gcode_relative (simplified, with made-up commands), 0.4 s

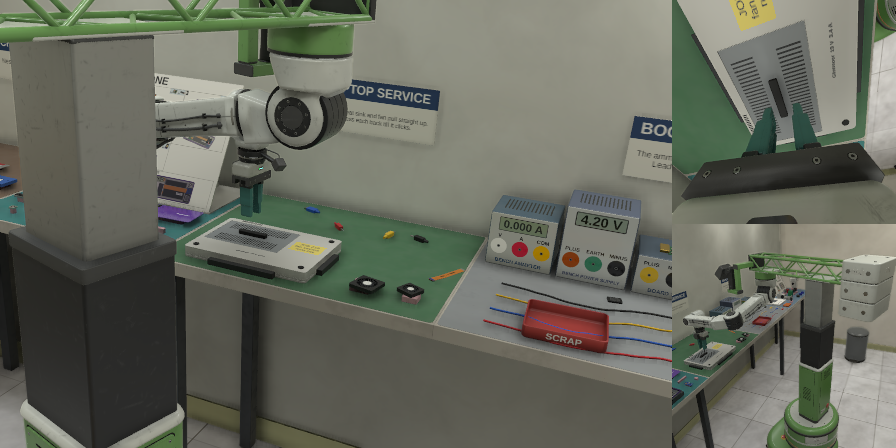R 587 385 98, 0 -1 -100, -98 -19 0, 26. Base. Camera -597 -801 696, 74 58 -35, 63 -77 6

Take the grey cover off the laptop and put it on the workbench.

G91 G1 X8.3 Y-0.8 Z-16.2 A0.3 B0.4 C4.8 S26.0
